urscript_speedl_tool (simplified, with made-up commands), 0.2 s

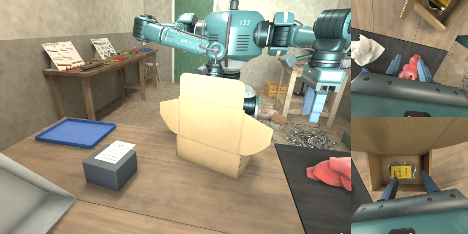R 113 280 673, -14 95 -29, -92 -2 39, 60. L 347 205 491, 0 100 -1, 24 1 97, 44. Base. Camera 442, 0 40 91, 100 -1 0

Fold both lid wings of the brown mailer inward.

right: speedl(in_tool([-0.006, 0.191, -0.128, 0.21, -0.45, -0.92]), a=5)
right: rq_move(153)
left: speedl(in_tool([0.024, -0.011, 0.010, -0.02, 0.18, 0.11]), a=5)
left: rq_move(153)
set_base([0.000, 0.000, 0.00])
